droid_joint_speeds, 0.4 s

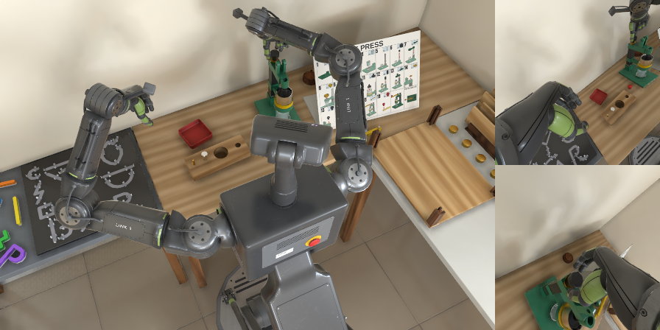R joints 121 25 -114 66 82 -98 97, 609 -264 283, 1 1 -100, 43 -90 0, 44, tips 14 17 124, 24 76 125, 6 76 125, -10 40 59, -22 41 53. L joints 103 56 -45 105 100 -103 44, 399 227 411, -6 -25 -97, -96 26 -1, 35, tips 16 -21 125, 21 -72 125, 5 -72 125, -13 -72 122, -27 -75 109. Torso joints 334. Base. Camera -429 274 1309, 52 -21 -83, -41 -91 -3

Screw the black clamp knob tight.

[0.02, 0.63, 0.23, 0.59, -0.04, 0.91, -1.56, 0.54, 0.003, 0.002, 0.000, 0.000, 0.000, 0.000, 0.001, -0.005, 0.000, 0.000, 0.000, 0.002, -0.001, 0.001, 0.007, 0.00, 0.00, 0.00, -0.01, 0.00, 0.00, -0.01, 0.63, 0.000, 0.000, 0.000, 0.000, 0.000, 0.000, 0.000, 0.000, 0.000, 0.000, 0.000, 0.000, 0.000, 0.000, 0.000, 0.000, 0.000, 0.000, 0.000]
